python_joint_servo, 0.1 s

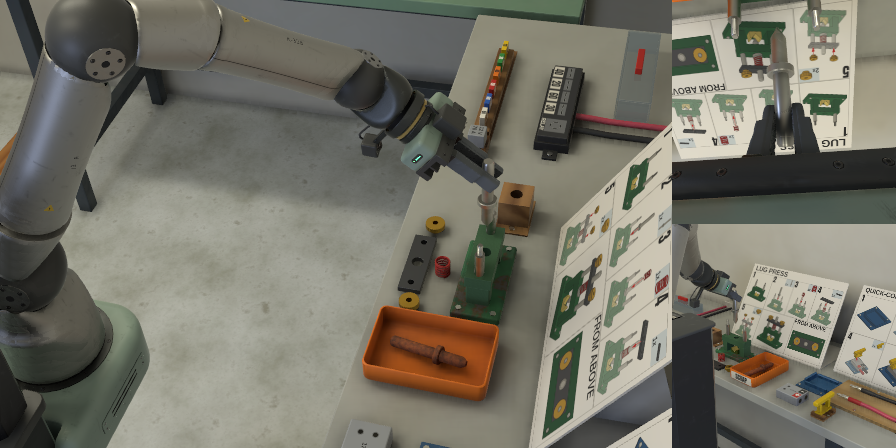R joints 75 23 27 108 -88 37 -74, 326 -557 215, 0 -80 -61, 100 0 0, 15. Torso joints 512. Base. Camera -672 -725 1132, 66 26 -70, 29 -95 -8
arm.servo_j([1.306, 0.398, 0.467, 1.879, -1.537, 0.653, -1.299])
arm.gripper.move(0.015)
torso.move(0.512)
base.move(0.000, 0.000, 0.000)

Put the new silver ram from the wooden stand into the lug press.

arm.servo_j([1.280, 0.439, 0.434, 1.918, -1.651, 0.652, -1.169])
arm.gripper.move(0.000)
